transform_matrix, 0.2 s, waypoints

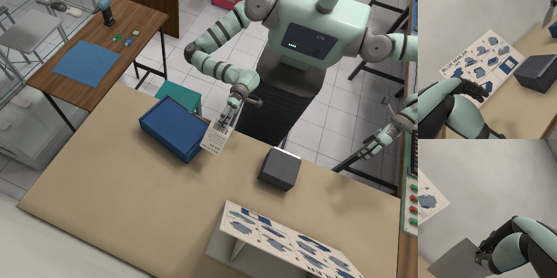R 591 -168 190, 84 -12 -53, 52 -7 85, 0, tips 13 32 104, 18 41 105, 4 42 105. L 460 299 172, 20 -24 -95, -93 25 -26, 75, tips 13 5 105, 18 -83 105, 3 -83 105. Base. Camera 1036 -100 905, -46 -11 -88, -39 92 9
right matrix: 0.142 0.525 0.839 0.591 0.990 -0.074 -0.121 -0.168 -0.001 0.848 -0.530 0.190; gripper: 0.000; thumb: 0.013 0.032 0.104; index: 0.018 0.041 0.105; middle: 0.004 0.042 0.105
left matrix: -0.300 -0.932 0.203 0.460 -0.939 0.251 -0.236 0.299 0.169 -0.261 -0.950 0.172; gripper: 0.075; thumb: 0.013 0.005 0.105; index: 0.018 -0.083 0.105; middle: 0.003 -0.083 0.105
base: 0.000 0.000 0.000

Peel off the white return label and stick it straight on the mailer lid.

right matrix: 0.168 0.523 0.835 0.600 0.986 -0.088 -0.144 -0.220 -0.002 0.848 -0.531 0.191; thumb: 0.014 0.040 0.101; index: 0.017 0.034 0.102; middle: 0.004 0.038 0.103
left matrix: -0.300 -0.932 0.203 0.460 -0.939 0.251 -0.236 0.299 0.169 -0.261 -0.950 0.171; thumb: 0.013 0.005 0.104; middle: 0.004 -0.082 0.105
